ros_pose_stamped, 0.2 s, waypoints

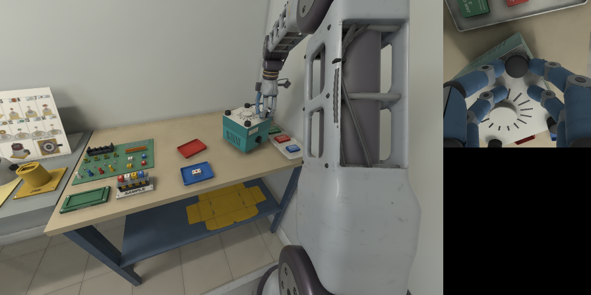R 884 -233 169, -1 0 -100, -98 18 1, 25, tips 18 -21 147, 18 21 147, -18 20 147, -18 -20 147. Base. Head -19 39. Camera 321 162 503, 74 -26 -63, -33 -94 0
pose: {position: {x: 0.8838, y: -0.2333, z: 0.1690}, orientation: {x: 0.642, y: -0.767, z: -0.002, w: 0.001}}
gripper: {position: 0.0254}
thumb: {thumb_x: 0.0184, thumb_y: -0.0207, thumb_z: 0.1468}
index: {index_x: 0.0184, index_y: 0.0207, index_z: 0.1471}
middle: {middle_x: -0.0184, middle_y: 0.0202, middle_z: 0.1466}
ring: {ring_x: -0.0184, ring_y: -0.0205, ring_z: 0.1466}
base: {forward: 0.0000, left: 0.0000, turn_left: 0.000}
head: {pan: -0.334, tilt: 0.677}

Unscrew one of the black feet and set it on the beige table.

pose: {position: {x: 0.8817, y: -0.2331, z: 0.1690}, orientation: {x: 0.677, y: -0.736, z: -0.002, w: 0.001}}
gripper: {position: 0.0100}
thumb: {thumb_x: 0.0184, thumb_y: -0.0187, thumb_z: 0.1466}
index: {index_x: 0.0184, index_y: 0.0198, index_z: 0.1465}
middle: {middle_x: -0.0184, middle_y: 0.0153, middle_z: 0.1466}
ring: {ring_x: -0.0184, ring_y: -0.0156, ring_z: 0.1465}
